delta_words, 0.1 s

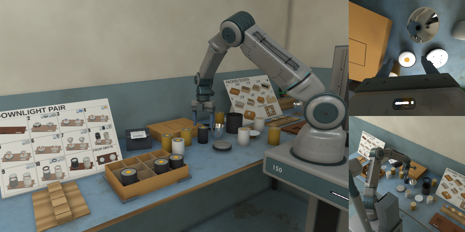R 133 373 1161, 0 100 -1, 86 0 -51, 78. Base. Camera 469, -1 27 96, 100 3 0

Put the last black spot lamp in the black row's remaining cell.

R down 23 tipaway 0 B500500500
